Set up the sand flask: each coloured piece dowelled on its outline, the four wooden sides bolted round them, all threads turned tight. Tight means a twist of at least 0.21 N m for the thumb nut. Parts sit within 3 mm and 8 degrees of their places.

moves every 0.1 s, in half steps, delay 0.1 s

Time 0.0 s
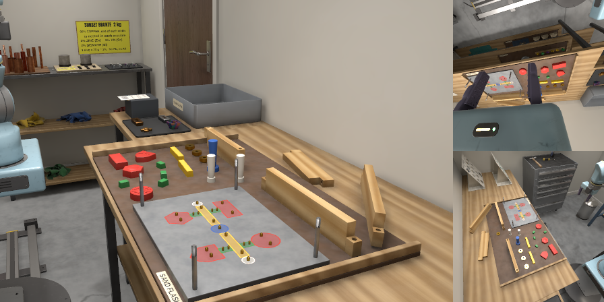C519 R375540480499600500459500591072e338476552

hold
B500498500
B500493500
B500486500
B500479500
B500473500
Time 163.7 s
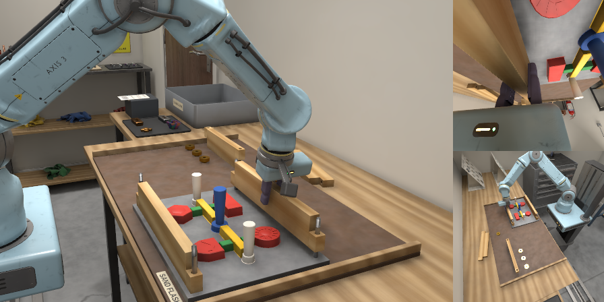C519 R518600451490597521409499459019e466498411

R500508500
R500502500
R500502500
hold
hold
R500500500500500500500
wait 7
R500500500500500500510
R500500500500500500508
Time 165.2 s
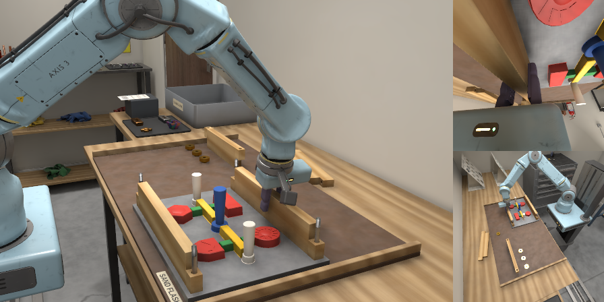C519 R518602451490597521409500459019e467500411

hold
hold
hold
R498498500
R494492499
R496472499
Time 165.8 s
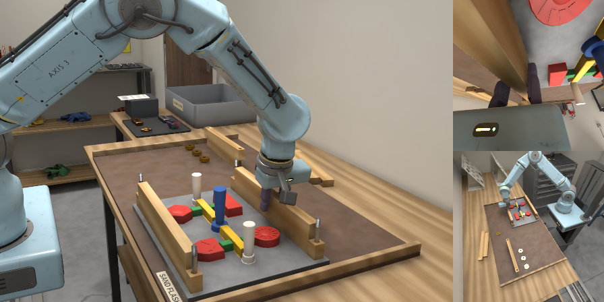C519 R517602451490597521409500459028e467500411

R498450502
R499426506
R497416516498500500500
R487440550
R479472588496498499500
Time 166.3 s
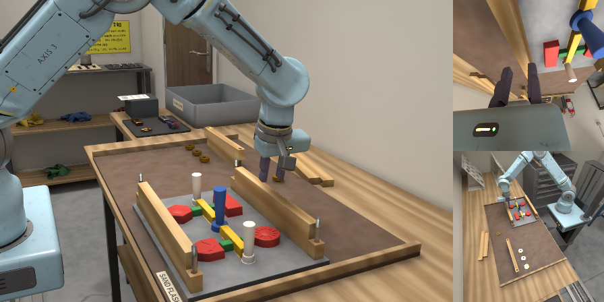C519 R516585453491598520409500459028e460491412

R476492603494498499500
R476498601494500499500
R476500601495502497500
R476500601495502497500
R474498601495500497500
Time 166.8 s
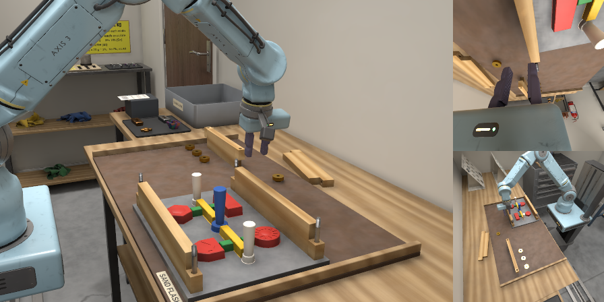C519 R510583481493599515409500459028e459489429

R476500601495500497500
R476500603493500496500
R476498603493500496500
R476498603493500496500
R476500601494500499500
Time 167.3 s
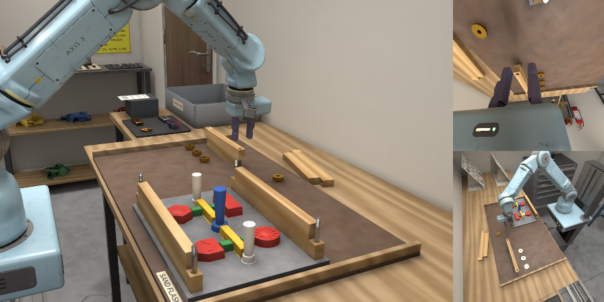C519 R504583510495600509409499459028e458491450

R476498603494500499500
R476500601495500497500
R474502603495500497500
R477510599495500497500
R479526588497500497500
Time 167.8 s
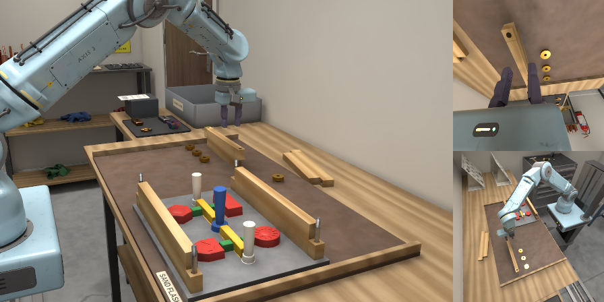C519 R497583538497600503409499459028e456500472

R482540574497500497500
R490544549
R495536525
R498520508
R500508502
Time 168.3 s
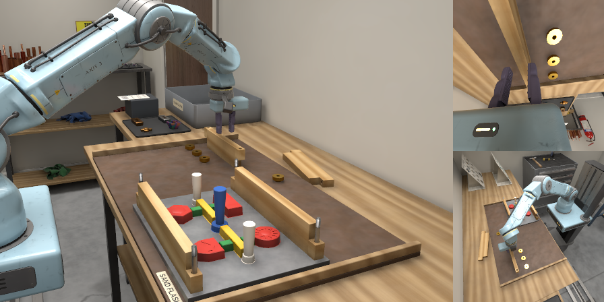C519 R494593552499600500409499459028e454512486

hold
hold
hold
R504504489
R510508480498500500500
R510506484
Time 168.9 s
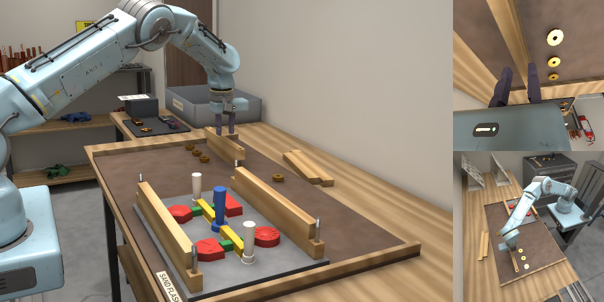C519 R494593551499600501409500459028e455512486

hold
hold
hold
R500516500
R500530500
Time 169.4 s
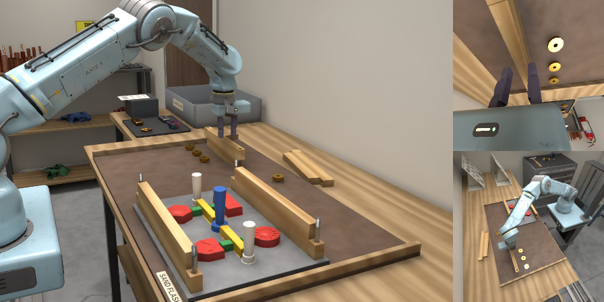C519 R496594549499600500409499459028e455512485

R500538502
R498538502
R500536500
R502530498
R502518500
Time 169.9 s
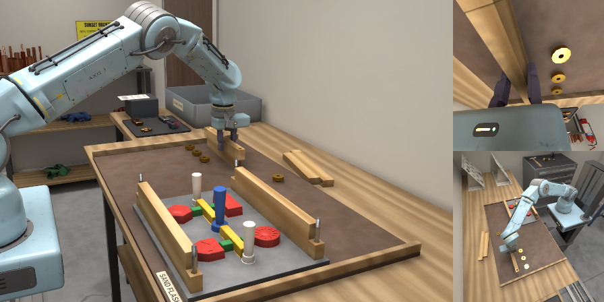C519 R495605549499600500409499459028e457517487

R503510503
hold
hold
R500500500500500498472
R500500500
